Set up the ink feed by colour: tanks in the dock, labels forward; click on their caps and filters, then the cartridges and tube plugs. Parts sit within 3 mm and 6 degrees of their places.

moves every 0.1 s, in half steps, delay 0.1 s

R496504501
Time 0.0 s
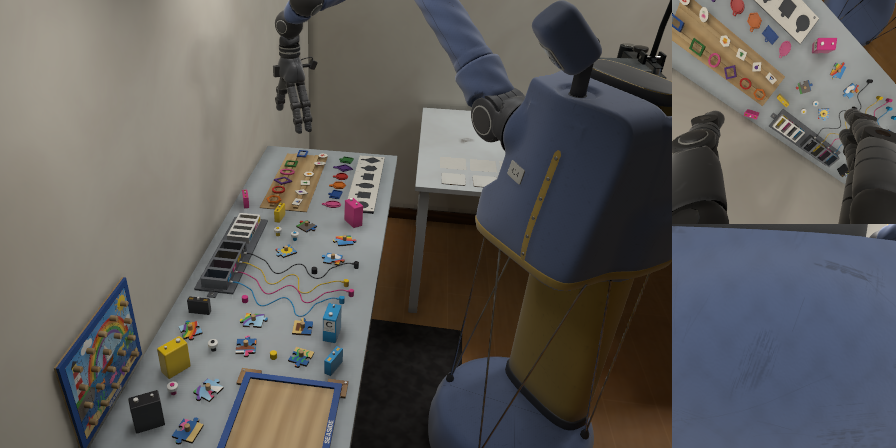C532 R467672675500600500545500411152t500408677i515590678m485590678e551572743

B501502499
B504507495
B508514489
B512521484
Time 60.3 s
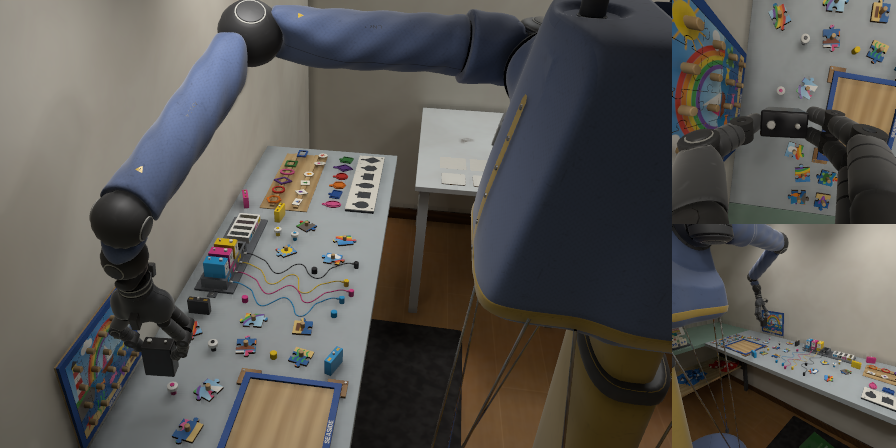C532 R417709472503597523599500489055t500461677i515538678m485538678e460574538

R561502598499560496500e503482590
R548502604499562498500e506500604
R539502607501564497500e510518615
R531504610501566496500e515514613
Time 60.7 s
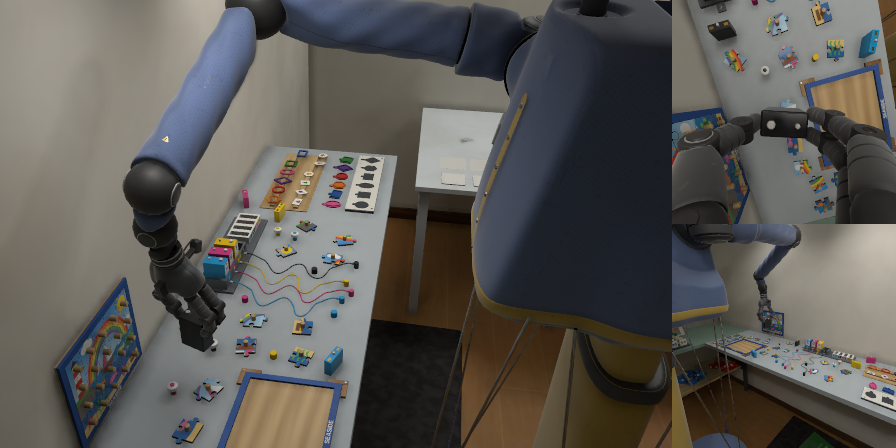C532 R430708491512597519585500448055t500461677i515538678m485538678e461570560

R523504611499566496500e521488600
R518502608499564498500e527482599
R515500607499564498500
R513502607499564498500
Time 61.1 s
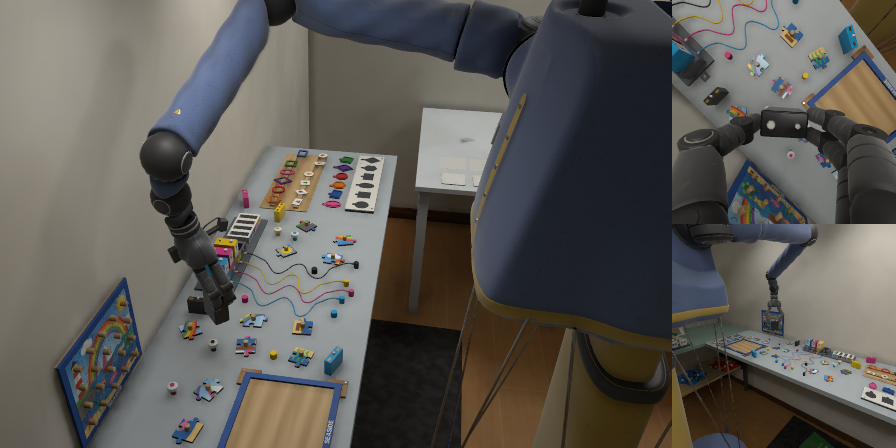C532 R437708515521597510547499412055t500461677i515538678m485538678e468570592

R512500610499564498500
R514502609499564498500e551516614
R513502607500564500500e559512611
R513502606500564500500e567514610
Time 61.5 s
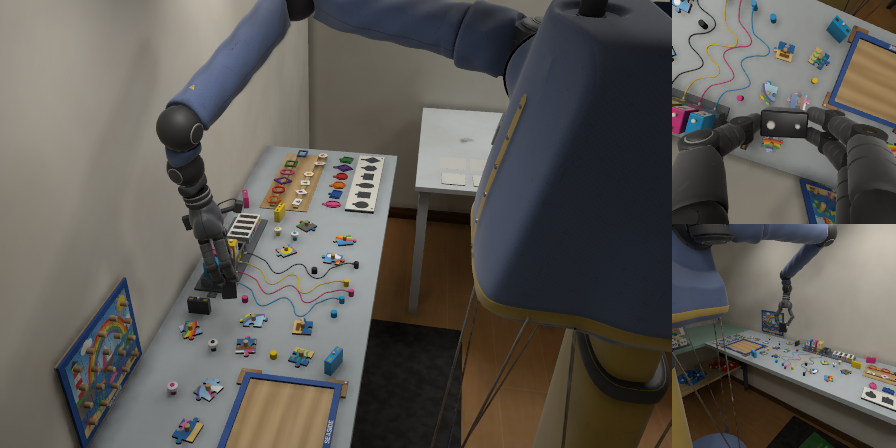C532 R439707535524597500508498400055t500461677i515538678m485538678e476574613

R515504607499564498500e572518606
R513498607499562498500
R514500609499562498500
R513506612499564498500
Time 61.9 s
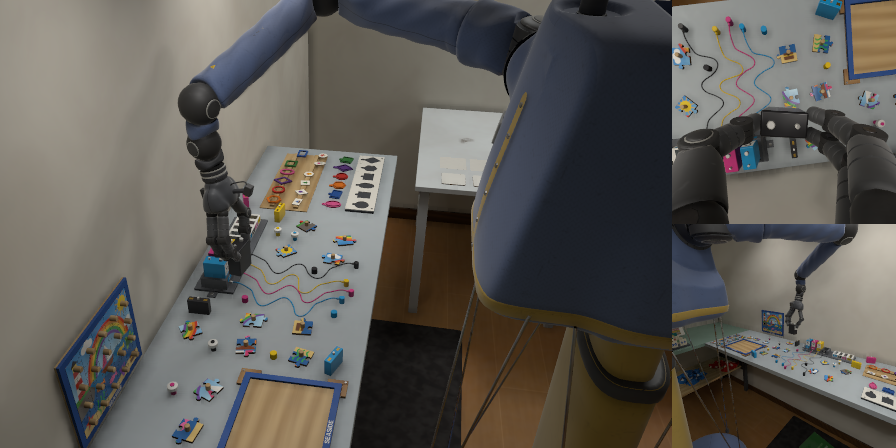C532 R443707560522597488456498410055t500461677i515538678m485538678e497579642

R506502612500564500500e592512589
R498502613500562500500
R489502611500560500500
R476502610500558500500
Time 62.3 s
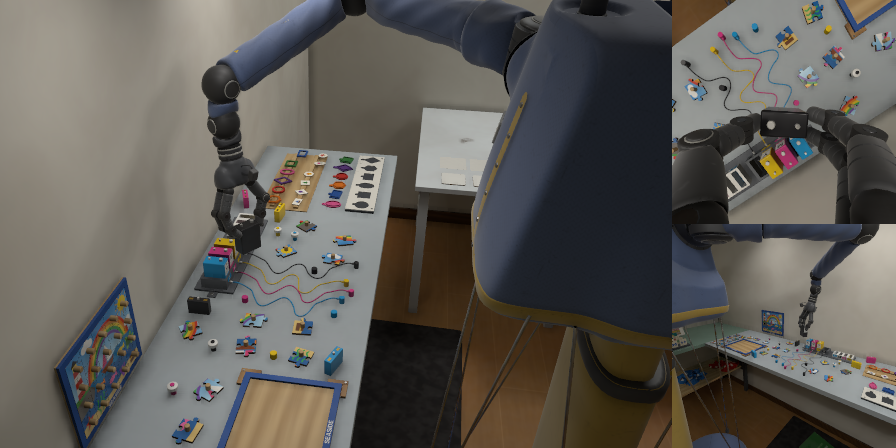C532 R444707580515597480424499435055t500461677i515538678m485538678e511581655

R463502608500558500500
R450506601500556500500
R443518593500552500500
R444544578501550502500
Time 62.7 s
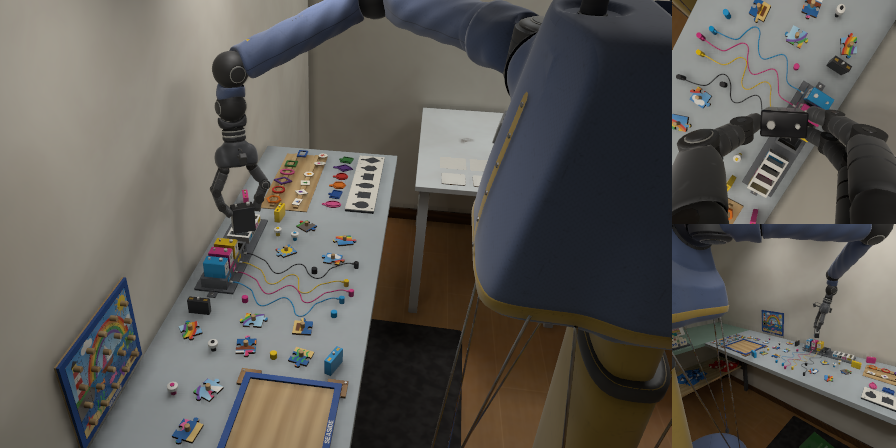C532 R436707604505597474403499477055t500461677i515538678m485538678e524587665

R452570565501546502500
R468586543501542502500
R482588523501534502500e505544503
R492570509501520502500e504526501
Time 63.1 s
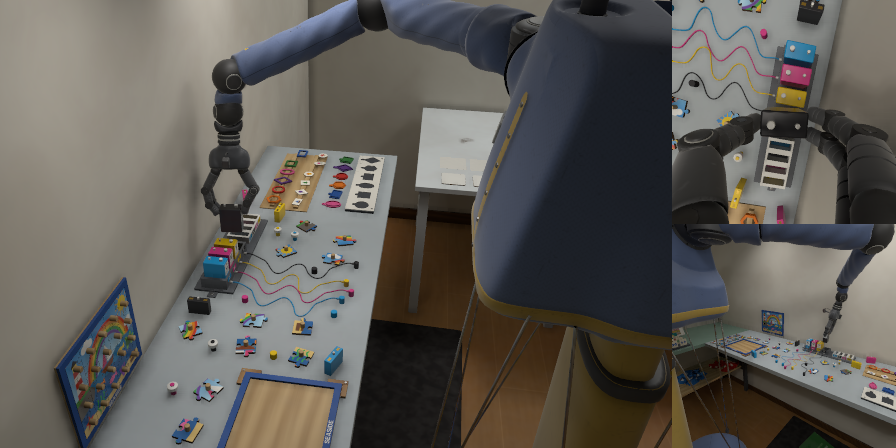C532 R427721616497597474400500510055t500461677i515538678m485538678e525597665

R497544503
R498522501
hold
hold
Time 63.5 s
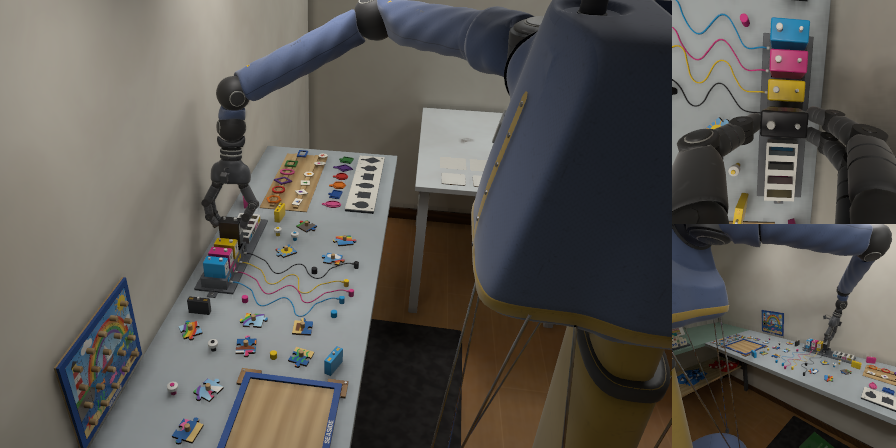C532 R426729617495597475401499515055t500461677i515538678m485538678e524599665

hold
R499506503496500499500
R497510503487502500500
R495514504484502501500
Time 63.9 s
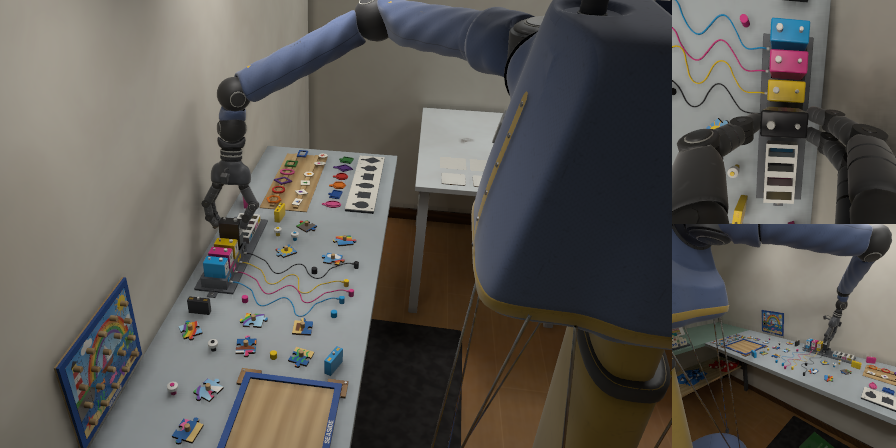C532 R426729617495596471401499516055t500461677i515538678m485538678e525600665

R496516506
R496514501
R497514499
R498514501
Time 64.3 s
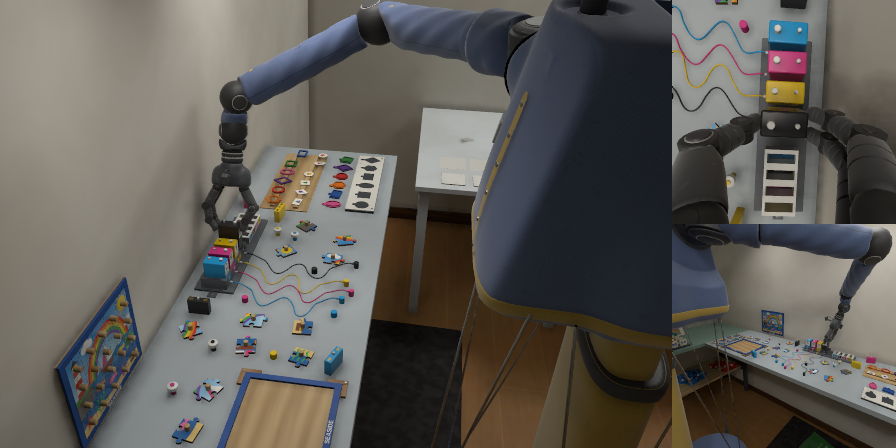C532 R426732617494594467401499516055t500461677i515538678m485538678e526603665

R499516503
R499518504
R499502503
hold
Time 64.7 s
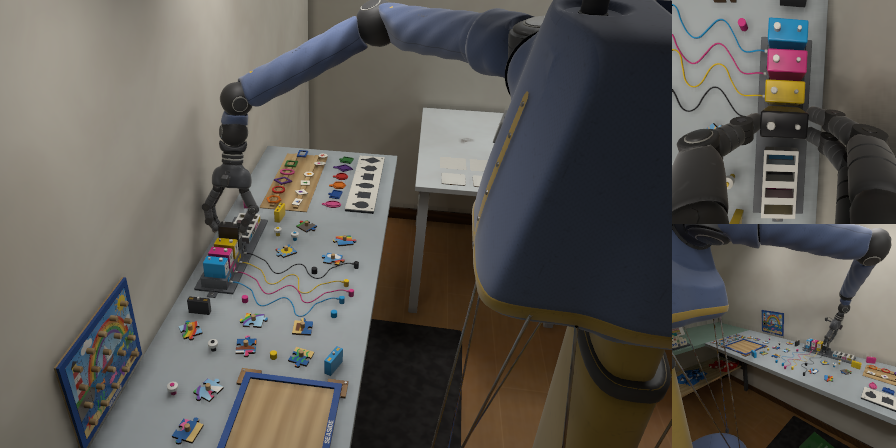C532 R426732617494594467401499516055t500461676i515538678m485538678e526603665

hold
hold
hold
R499504503
R499500503
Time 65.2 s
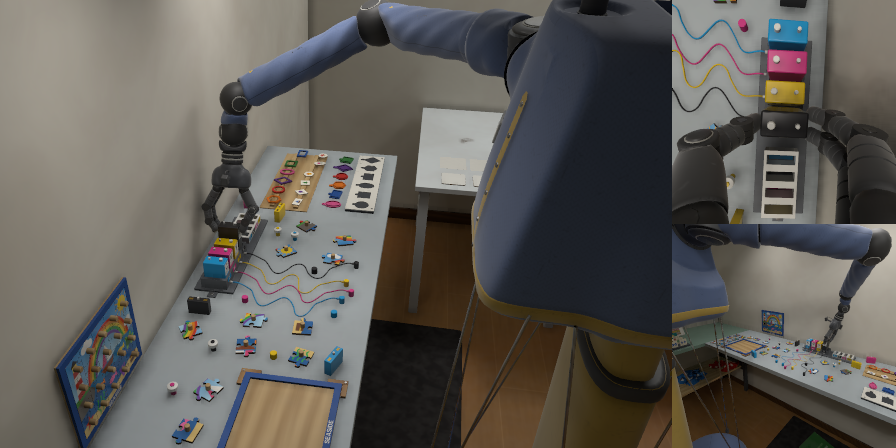C532 R426732617494594467401499516055t500461676i515538678m485538678e526603665

R499490504
R499486504
hold
hold
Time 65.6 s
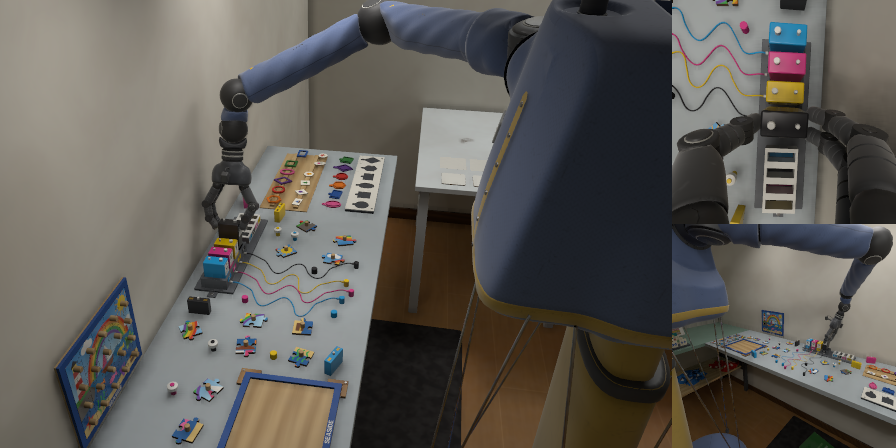C532 R426730617494594467401499516055t500461676i515538678m485538678e527602666

hold
hold
hold
R496500501506498498500
R497498503510498499500
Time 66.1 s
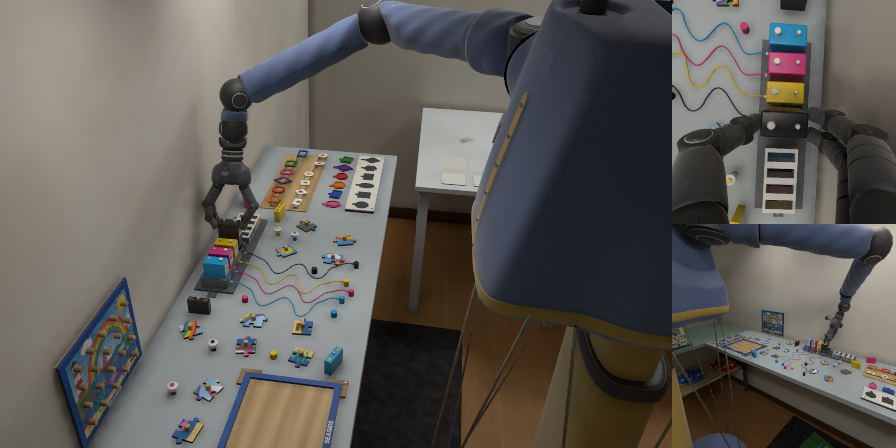C532 R426730617494595468401499516055t500461676i515538678m485538678e526602665

R496496501515500499500
R499498503515500499500
hold
hold
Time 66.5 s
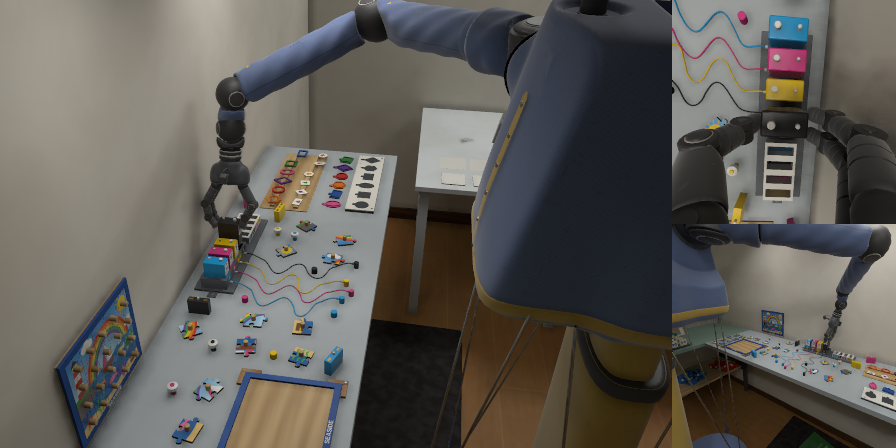C532 R426729617495597477401498515055t500461676i515538678m485538678e524600664

hold
hold
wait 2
R500504500
hold
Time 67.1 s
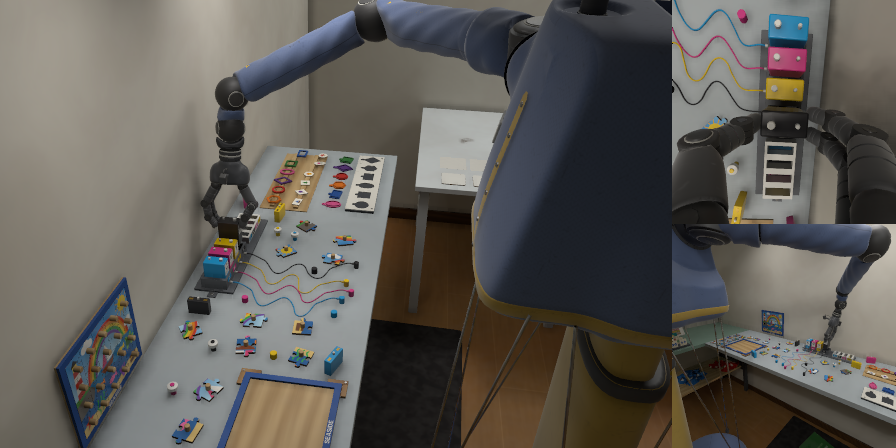C532 R426729617495597477401498515055t500461676i515538678m485538678e524600664

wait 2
R497506503
R497510503501500497500
R499514503
R498514501
